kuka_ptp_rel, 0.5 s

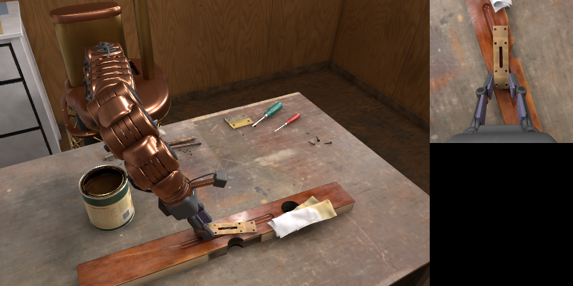R joints 2 26 3 -1 25 34 -73, 805 59 55, 13 42 -90, 95 -31 0, 30. Torso joints 532. Camera 1262 -137 697, -70 33 -63, 43 90 1

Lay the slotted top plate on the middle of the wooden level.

PTP_REL {A1 -0.07, A2 -0.08, A3 0.04, A4 0.17, A5 -0.07, A6 -0.14, A7 -0.18}
GRIP(0.0)
